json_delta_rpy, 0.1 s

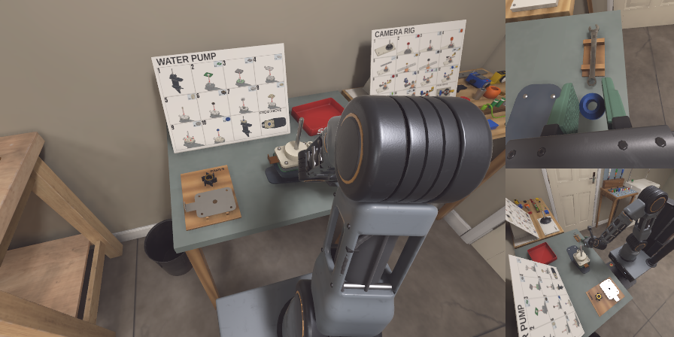R 370 -243 76, 13 -85 -51, -99 -15 1, 30. Base. Head -14 49. Camera 16 147 590, 64 -16 -75, -25 -97 0

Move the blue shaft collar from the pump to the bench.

{"arm": {"position": {"x": 0.1, "y": -0.9, "z": -12.9}, "grip": 0.00}}
